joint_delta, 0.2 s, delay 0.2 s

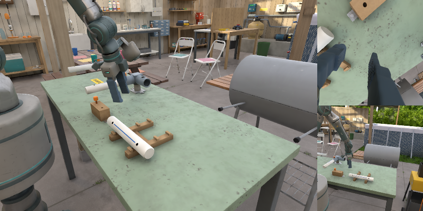R joints 33 20 128 34 24 -4, 443 -205 123, 29 8 -95, 82 50 29, 52. Torso joints 213. Base. Camera 35 -884 405, 60 69 -41, 75 -66 -3

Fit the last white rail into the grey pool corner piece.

R638512523652481394500 B500500500
